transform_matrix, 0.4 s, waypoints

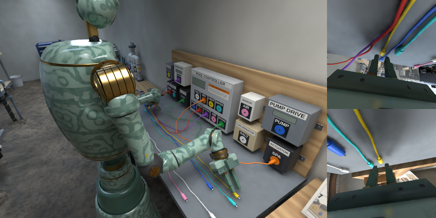R 391 -452 39, 0 -71 -71, 100 1 -2, 20. L 382 400 35, 1 71 -70, -100 3 3, 17. Base. Camera -37 -734 655, 38 79 -48, 89 -46 -6
right matrix: -0.021 1.000 -0.005 0.391 0.709 0.011 -0.705 -0.452 -0.705 -0.018 -0.709 0.039; gripper: 0.020
left matrix: -0.043 -0.999 0.007 0.382 -0.702 0.035 0.711 0.400 -0.711 0.026 -0.703 0.035; gripper: 0.017
base: 0.000 0.000 0.000

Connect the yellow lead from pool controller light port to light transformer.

right matrix: -0.012 1.000 0.003 0.390 0.709 0.011 -0.705 -0.452 -0.705 -0.006 -0.709 0.013
left matrix: -0.049 -0.999 0.013 0.383 -0.702 0.043 0.711 0.399 -0.710 0.025 -0.703 0.013
